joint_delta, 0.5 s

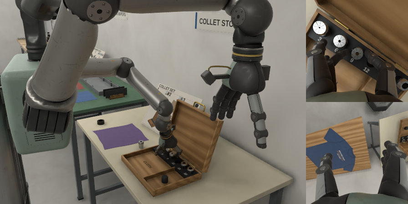R joints -16 146 13 84 -83 54 12, 481 -470 526, 0 0 -100, 0 100 0, 126, tips 0 -75 145, 23 74 147, 0 74 147, -23 74 147. L joints 86 22 -122 84 -64 -25 -74, 609 222 46, 32 29 -90, 67 -75 0, 36, tips 0 28 145, 23 -79 145, 0 -25 146, -23 -82 144. Torso joints 832. Base. Camera 119 -951 788, 30 89 -34, 95 -32 -1

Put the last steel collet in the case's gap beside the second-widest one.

R501500500501500500500500 L533523513545467507516508t500503500i500478486m500495501r500481487 B500500500
